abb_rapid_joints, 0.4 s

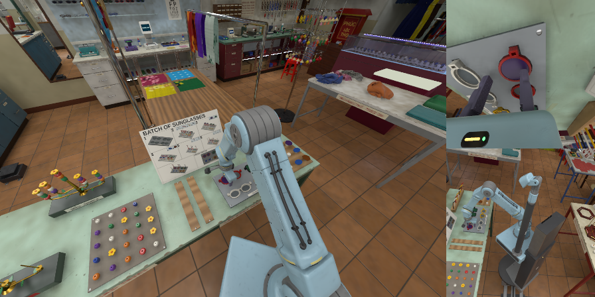R joints -40 46 -4 106 -2 32 70, 458 310 29, 0 1 -100, 72 69 0, 51. Torso joints 550. Base. Head 15 46. Camera 18 205 713, 67 18 -72, 26 -97 0
MoveAbsJ [-40.3,46.1,-3.5,106.1,-2.1,32.1,70.5], vmax, fine, tool0;
g_MoveTo 50.5;
Set_torso [550.5];
Set_base [0.0,0.0,0.0];
Set_head [14.8,45.9];

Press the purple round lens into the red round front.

MoveAbsJ [-40.1,46.4,-3.3,108.6,-1.0,28.9,71.0], vmax, fine, tool0;
g_MoveTo 40.0;
Set_head [14.6,46.0];
